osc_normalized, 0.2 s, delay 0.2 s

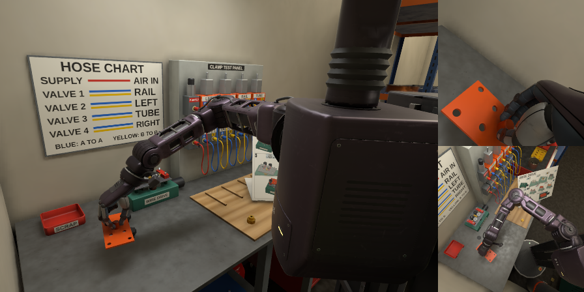R 492 -226 92, 0 0 -100, 83 56 0, 8, tips 13 27 104, 20 47 105, 5 49 106, -9 36 47, -18 35 42. Base. Camera 203 325 497, 4 -95 -30, -100 -5 4

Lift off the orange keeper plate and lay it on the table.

[0.000, 0.017, -0.135, 0.004, -0.003, 0.090, 1.00, 0.000, 0.000, 0.000, 0.000, 0.000, 0.000, 0.000, 0.000, 0.000, 0.000, 0.000, 0.000, 0.000, 0.000, 0.000, 0.000, 0.000, 0.000]
